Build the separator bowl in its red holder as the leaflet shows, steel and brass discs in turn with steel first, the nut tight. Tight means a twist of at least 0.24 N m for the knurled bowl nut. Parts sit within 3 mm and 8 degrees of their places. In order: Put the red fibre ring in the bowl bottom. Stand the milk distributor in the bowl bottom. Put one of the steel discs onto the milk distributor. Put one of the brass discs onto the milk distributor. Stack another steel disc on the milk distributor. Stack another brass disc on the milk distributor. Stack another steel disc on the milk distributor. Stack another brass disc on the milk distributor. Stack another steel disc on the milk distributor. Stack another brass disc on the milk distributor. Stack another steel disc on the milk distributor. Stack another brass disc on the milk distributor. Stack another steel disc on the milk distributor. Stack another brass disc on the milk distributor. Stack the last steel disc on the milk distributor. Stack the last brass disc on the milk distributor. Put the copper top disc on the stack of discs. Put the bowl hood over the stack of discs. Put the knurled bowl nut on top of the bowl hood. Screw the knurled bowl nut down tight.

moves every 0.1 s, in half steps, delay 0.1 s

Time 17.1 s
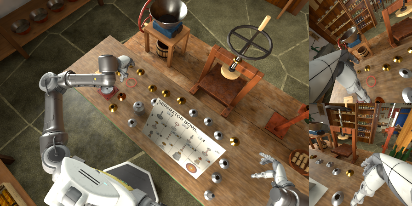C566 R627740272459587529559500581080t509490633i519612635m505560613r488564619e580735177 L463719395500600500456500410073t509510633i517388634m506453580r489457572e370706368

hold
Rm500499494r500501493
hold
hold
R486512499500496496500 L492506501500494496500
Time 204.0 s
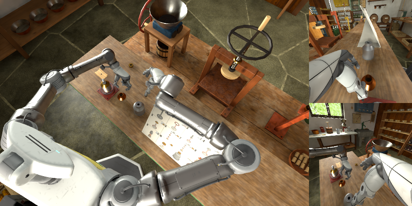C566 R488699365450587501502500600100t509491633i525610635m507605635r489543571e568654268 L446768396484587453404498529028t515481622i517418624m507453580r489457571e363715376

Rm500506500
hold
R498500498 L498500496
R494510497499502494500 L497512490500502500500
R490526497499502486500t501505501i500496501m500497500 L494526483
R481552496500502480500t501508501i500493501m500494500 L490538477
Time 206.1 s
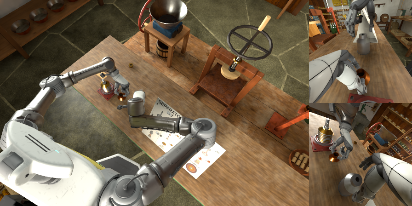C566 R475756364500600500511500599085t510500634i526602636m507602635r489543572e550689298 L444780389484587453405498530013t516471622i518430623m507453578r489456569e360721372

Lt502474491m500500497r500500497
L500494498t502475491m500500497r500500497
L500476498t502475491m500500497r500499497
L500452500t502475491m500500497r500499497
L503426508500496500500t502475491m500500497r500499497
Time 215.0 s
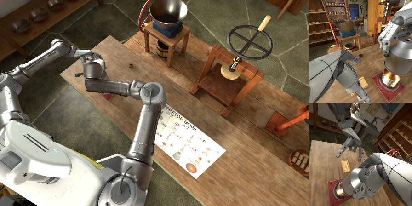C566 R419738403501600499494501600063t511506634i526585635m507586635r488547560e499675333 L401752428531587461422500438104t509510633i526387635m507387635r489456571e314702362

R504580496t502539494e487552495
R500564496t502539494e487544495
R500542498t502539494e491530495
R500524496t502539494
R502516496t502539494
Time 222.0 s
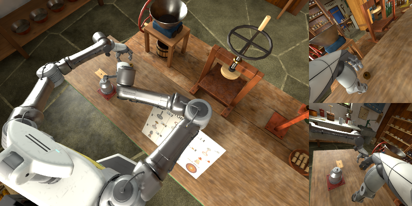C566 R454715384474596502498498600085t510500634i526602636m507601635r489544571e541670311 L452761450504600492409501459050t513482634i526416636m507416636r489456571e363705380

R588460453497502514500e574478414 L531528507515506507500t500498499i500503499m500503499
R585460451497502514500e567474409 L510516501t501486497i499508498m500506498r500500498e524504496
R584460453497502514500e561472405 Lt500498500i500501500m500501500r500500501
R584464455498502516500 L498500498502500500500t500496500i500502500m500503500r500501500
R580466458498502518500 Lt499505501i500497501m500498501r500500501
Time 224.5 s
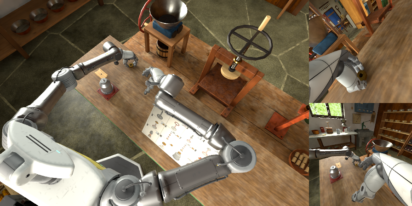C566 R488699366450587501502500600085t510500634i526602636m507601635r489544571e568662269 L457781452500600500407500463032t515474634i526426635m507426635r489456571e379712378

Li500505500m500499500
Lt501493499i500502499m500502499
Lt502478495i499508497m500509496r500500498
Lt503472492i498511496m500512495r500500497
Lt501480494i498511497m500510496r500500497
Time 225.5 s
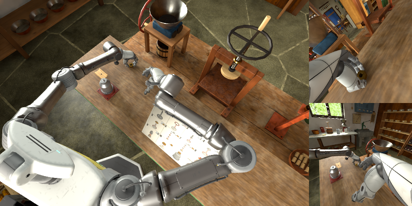C566 R488699366450587501502500600085t510500634i526602636m507601635r489544571e568662269 L458780452500600500407500463026t515472634i525430635m506428634r489456565e379712378

L482440486500492500500t501477493r500499497
L469424471500482500500t501475492i498512496r500499497
L453420459500476500500t502472491i498514496m499514495
L441424450500474498500t502468489i498516495m499516494r500499499
L434434447498476498500t502467488m499517493
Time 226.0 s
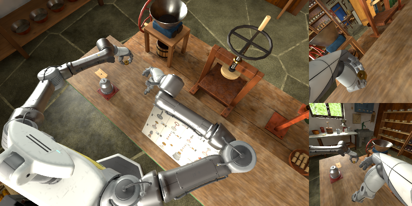C566 R488699366450587501502500600085t510500634i526602636m507601635r489544571e568662269 L450763446500600501413500450026t515472634i525430635m506429635r489454561e362710378

L432442443498478500500t502467487e412486483
L432446441498478500500t502467487
L429448437498478500500t502467488
L427452435498478500500t502468488
L427454435498478500500t502467488
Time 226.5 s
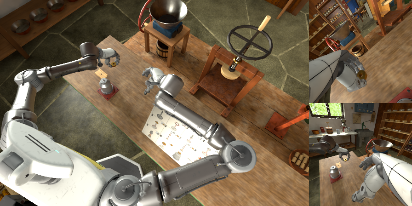C566 R488699366450587501502500600085t510500634i526602636m507601635r489544571e568661269 L431748430500600501426501433025t515471634i526430635m505429635r489454561e336707372

L429456433498476500500t502467488
L430458431498474502500t501467488
L436464430498472502500t501467488
L449474433498470500500t501467488
L470488443498472500500t501467488
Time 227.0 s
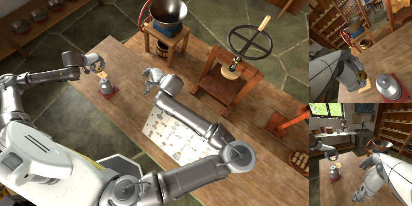C566 R488699366450587501502500600085t510500634i526602636m507601635r489544571e568661269 L413738412501600501444501417025t515471634i526430635m505429635r489454561e316703363

L494502460498480502500t501467488
L506510477498490502500t501467488
L505506489498496502500t501467488
Lt501467488
Lt501467488
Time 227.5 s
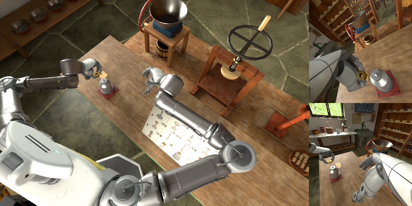C566 R488699366450587501502500600085t510500634i526602636m507601635r489544571e568662269 L412738405500600501455501410025t515471634i526430635m505429635r489454561e315705361

Lt500467488
L511498493t500467488
L529502485t500467488
L538508480t500467488
L536514480t500467488e531520513
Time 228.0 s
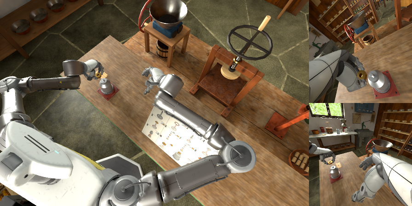C566 R488699366450587501502500600085t510500634i526602636m507601635r489544571e568661269 L415739403500600500455500411025t515471634i526430635m505429635r489454561e317707362

L523516486t500467488
L509514491t500467488
L502512496t500467488
L500512498t499467488
L500510498t499467488
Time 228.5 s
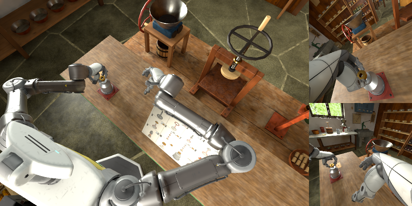C566 R488699366450587501502500600085t510500634i526602636m507601635r489544571e568661269 L420743401500600500455500410025t515471634i526430635m505429635r489454561e322711363

L500510498t499467487
L500510498t499467488
Lt499468488
Lt499467488
Lt499467488
Lt499467487m501517492
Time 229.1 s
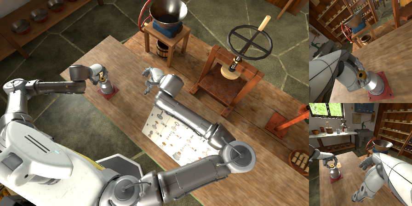C566 R488699366450587501502500600085t510500634i526602636m507601635r489544571e568661269 L420745401500600501455500411025t515471634i526431635m505429635r489454561e322712362

L500500496500516500500t497473490i498512496m501514494
L500500496500542500500t496478493i498510497m501511496
L498500496498570500500t496481494i498508498m500510497
L498500498498594500500t495483495i498507498m500508497
L498500498498606498500t495485496
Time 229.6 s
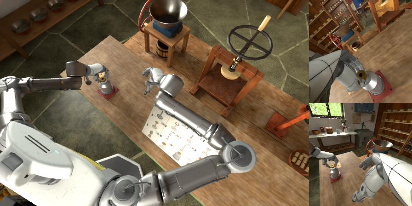C566 R488699366450587501502500600085t510500634i526602636m507601635r489544571e568662269 L420745401499600500425499433026t515472633i526430635m507428635r489454561e316706362

L498500498500608498500t495486496i499506498
L498500498500608498500t495486496m500507497
L498500498498608500500t494486497i499505499m500507498
L500498498498608500500t494487497m500506498
L500498498498610498500t494487497i499505499
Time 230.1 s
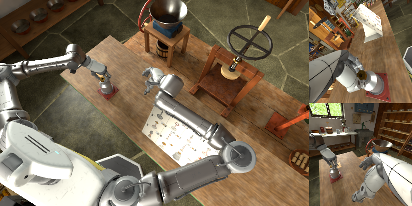C566 R488699366450587501502500600085t510500634i526602636m507601635r489544571e568662269 L419745401499600501404499527027t515472634i525430635m507428634r489454561e317689369

L500498498498612500500t494487497
L502498498498610500500t494487497
L502498498500608502500t494488497
L502498498500604502500t494488497i499504499
L502498498500586502500t497494498i500502499m500503499e582480530
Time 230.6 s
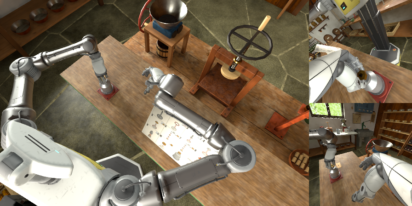C566 R488699366450587501502500600085t510500634i526602636m507601635r489544571e568661269 L419745401501600501470500596027t515473634i525430635m507428634r489454561e339692379

L502498498500564502500t500499500i500501500m500501500e557456524
L500498498500540502500t500501500i500499500m500499500e538462516
hold
Lt500501500i500499500m500499500
Li500499500m500498500
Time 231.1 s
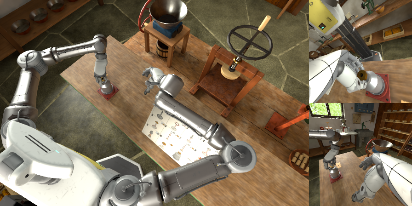C566 R488699366450587501502500600085t510500634i526602636m507601635r489544571e568661269 L419746401500600500511500599031t514475634i526428635m507427635r489454561e351685384

Lt499503500i500496500m500496500
Lt499504500i499496500
L500496496t500502500m500498500
Li500497500m500499500r500502505
Lt500499500m500499500r500501506
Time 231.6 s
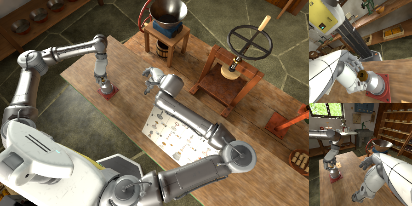C566 R488699366450587501502500600085t510500634i526602636m507601635r489544571e568661269 L419745401500600500511500599038t514478634i525424635m507423635r489454561e351685384

L500500498500490500500m500498500r500501506
L500500498500464500500r500501506
L498498498500436500500
L498498498500410500500r500501503e432494481
L498498498500396498500
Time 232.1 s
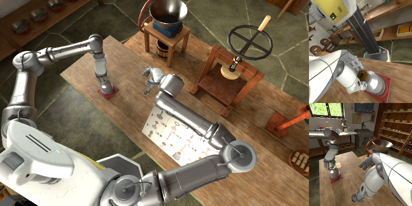C566 R488699366450587501502500600085t510500634i526602636m507601635r489544571e568661269 L420746401499600500477500597039t514477634i526422635m507421635r489456570e346685383

L498498498502390498500r500500501
L498498498502390498500
L498498498502390498500e415474459
L498498498502392498500
L500498498502398498500
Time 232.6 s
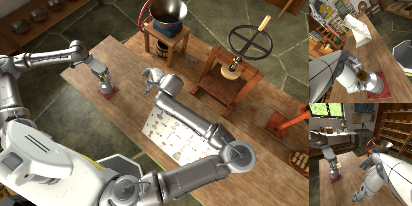C566 R488699366450587501502500600085t510500634i526602636m507601635r489544571e568661269 L419746401498600500405498532039t514477634i526422635m507421635r489457571e323680374

L501498494502404496500e456532464
L501498494502400496500e470584463
L500498496502394498500
L500498498504390498500
L502496500504390500500
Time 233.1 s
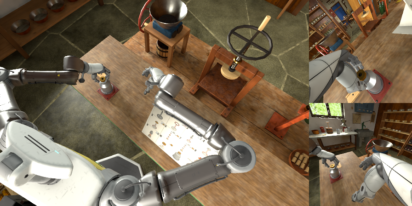C566 R488699366450587501502500600085t510500634i526602636m507601635r489544571e568662269 L419746400499600499418498442039t514477634i526422635m507421635r489456571e312690364

L504498498504394500500
L504498498504404500500t500499500i500501500m500501500
L502498498502424502500t501496500i500504500m500504500
L500496498502448502500
L500496498502474502500t501496500i500504500m500504500
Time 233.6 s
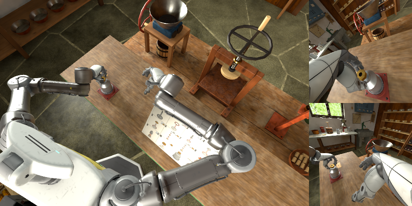C566 R488699366450587501502500600085t510500634i526602636m507601635r489544571e568661269 L420746401501600500488500401035t514475634i526424635m507423635r489456571e327710366

Lt501497500i500504500m500504500
L498500498500498502500t500497500i500499500m500499500
L498500496500504502500t500497500
L500498496500528500500t500498500i500502500m499502500
L500498498500558500500t500494499i499506499m499506499r500500498
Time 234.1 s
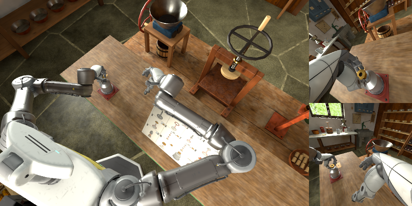C566 R488699366450587501502500600085t510500634i526602636m507601635r489544571e568661269 L420746400500600500492500400031t515471634i526425635m507423635r489456571e331713367

L498498498500584500500t500489497i499508499m499509498r500500497
L496498498500600500500t501488497r500500497
L496498498500608498500t501487497i499506499m500508498r500500497e436414489
L498498500498610498500t500487497r500500497
L498498500498604498500t500488497r500500497e490408517
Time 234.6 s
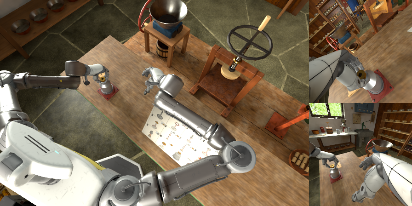C566 R488699366450587501502500600085t510500634i526602636m507601635r489544571e568661269 L419746400498600500420499440026t515470634i525428635m506426635r489456567e314697364

L498498500498598498500t500487497r500500497
L498498502500594498500t500487497r500499497
L500498502500596498500t500487497r500499497
L502498500498602498500t500487497r500499497
L502498498498608498500t500487497r500499498
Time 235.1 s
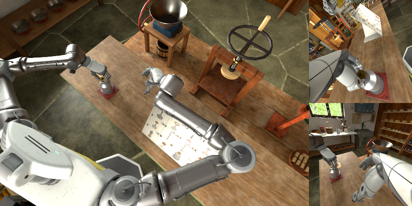C566 R488699366450587501502500600085t510500634i526602636m507601635r489544571e568662269 L419746401499600501404499527026t515470634i525429635m506427635r489455563e317681370

L504498498498610500500t500487497
L504496498498610502500t499487497r500498499e603518546
L506496495498608502500t499487497e607502543
L504498496498604502500t499487497
L504496496500588500500t500493498i500503499m500504499e583498526
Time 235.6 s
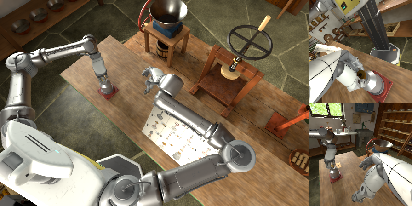C566 R488699366450587501502500600085t510500634i526602636m507601635r489544571e568661269 L419746401500600500470500595026t515471634i525429635m506427635r489453560e339685381

L502496498500564500500t500501500i500501500m500501500r500501500
L500498498500538502500i500499500m500499500
L502498498500518502500
Lt500501500i500499500m500499500
Li500499500m500499500
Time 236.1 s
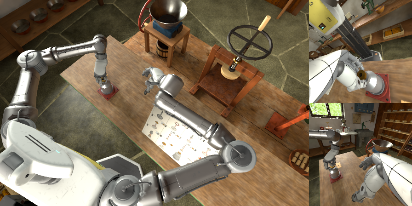C566 R488699366450587501502500600085t510500634i526602636m507601635r489544571e568661269 L419746401500600500511500599030t515473634i525428635m506425636r489454560e351685384

L500498496t499505500i500494500m500495500r500500501
Lt499505500m500496500r500502505
Lr500503507
Lt500501500r500502507
Lt500499500r500500506
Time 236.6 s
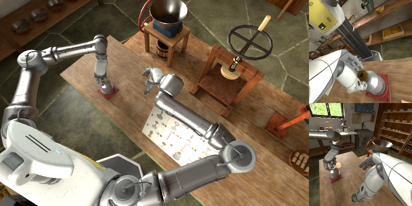C566 R488699366450587501502500600085t510500634i526602636m507601635r489544571e568661269 L419746401500600500511500599041t514478634i526422635m506421636r489457566e351685384

L500498498500494500500
L500498498500468500500r500500502
L500498498500440500500
L498498498500414500500e436494483
L498498498500398498500
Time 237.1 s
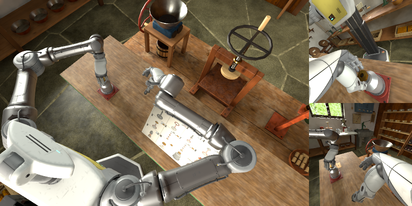C566 R488699366450587501502500600085t510500634i526602636m507601635r489544571e568661269 L420746401499600500481500598040t514477634i526422635m506421636r489457571e347685383

L498498498502392498500
L498498498502390498500
L498498498502390498500e413474459
L498498498502392498500
L500498496502398498500
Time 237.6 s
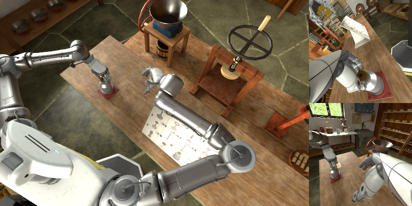C566 R488699366450587501502500600085t510500634i526602636m507601635r489544571e568661269 L419746401498600500407498536040t514477634i526421635m506421636r489457571e324680374

L501496494502406496500e454516467
L503496494502406496500e464572464
L502498496502400496500
L500498498502394498500e508596481
L502498498504392500500
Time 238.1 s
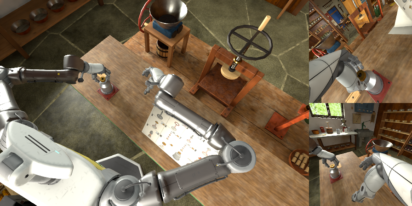C566 R488699366450587501502500600085t510500634i526602636m507601635r489544571e568662269 L419746400499600499414499448040t514477634i526421635m506421636r489457571e312688365

L502498500504394500500
L502496500504398500500t500499500i500501500m500501500
L502496498502414502500t501495500i500504500m500505500
L502498498502438502500t501494500i500505500m500506500
L500498498502464502500t501495500i500505500m500506500
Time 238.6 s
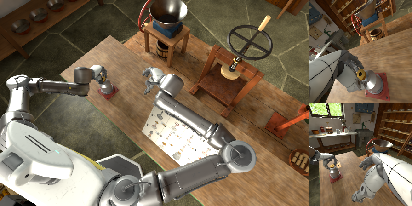C566 R488699366450587501502500600085t510500634i526602636m507601635r489544571e568661269 L420746400501600499485499401035t514475634i526424635m506424636r489457571e326710366

Lt501495500i500505500m500501499
Lt501496500i500505500
Lt500499500i500501500m500504499
L500498498500518500500t500494498i499504498m500507498r500500499e486484501
L500498498500544500500t501490497i499505498m500509498r500500497
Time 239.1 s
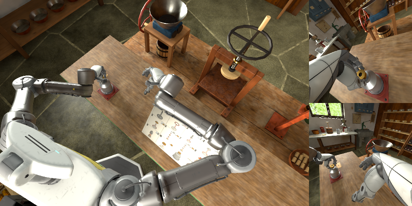C566 R488699366450587501502500600085t510500634i526602636m507601635r489544571e568661269 L420746400500600500494500400029t515471635i526427636m506425636r489457571e331713367

L498498496500574500500t501489497i499506498m500507498
L498498496500596500500t501488497m500507498r500500497
L500498496500606498500t501487497i499506499m500508498r500500497e432416487
L500498498500610498500t501486497r500500497
L500498498498606498500t501486497r500500497
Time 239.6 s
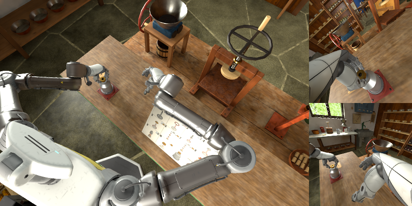C566 R488699366450587501502500600085t510500634i526602636m507601635r489544571e568662269 L420746400499600500425499434027t515470634i525428635m506426636r489457566e315698364

L500498500498600498500t501486496r500499497
L498498500498596498500t501486496r500499497
L500498500500594498500t501486496
L502498500498596498500t501486497r500499498
L504496498498602498500t501486497
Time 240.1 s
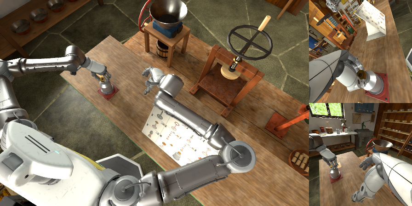C566 R488699366450587501502500600085t510500634i526602636m507601635r489544571e568662269 L419746401499600501402499518026t515471634i525429635m506427636r489456562e316681369

L504496496498608498500t501486497r500499499
L504496498498610500500t501485496r499498499e601518548
L504496498498610502500t501485496
L506496495500606502500t501485496e605500539
L504496496500598502500t500489497i500504499m500505498
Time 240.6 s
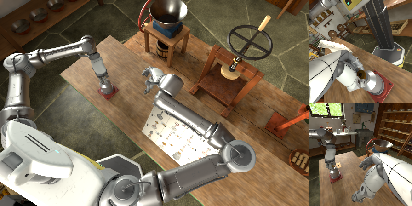C566 R488699366450587501502500600085t510500634i526602636m507601635r489544571e568661269 L419746401500600500461500592026t515471634i525429635m506427636r489453560e337685380

L502496496500576502500t500497499i500501499m500502499
L502496496498552502500t500501500i499500500m500500499
L502496498500528500500i500499500m500499500
Lt500501500i500499500
L500498496i500499500m500499500
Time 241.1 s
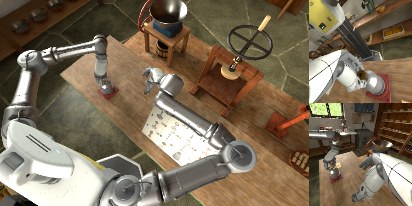C566 R488699366450587501502500600085t510500634i526602636m507601635r489544571e568661269 L420746401501600500511500599030t515473634i525428635m506426636r488453560e351685384

Lt500502500i500497500m500497500
Lt499505500i500494500m500495500r501502503
Lr501503507
Lt500503500m500498500r501503507
Lt500500499r500501506
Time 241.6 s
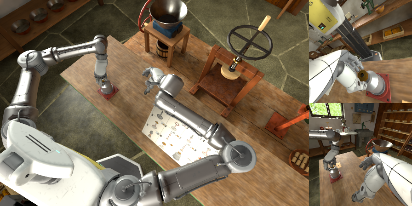C566 R488699366450587501502500600085t510500634i526602636m507601635r489544571e568661269 L420746400500600500511500599041t514478634i525422635m506421636r489456565e351685384

Lt500499500r500500504
L500498498500498500500m500501499r500500503
L500498498500476500500e492496499
L500498498500448500500r500500501
L498498498500422500500
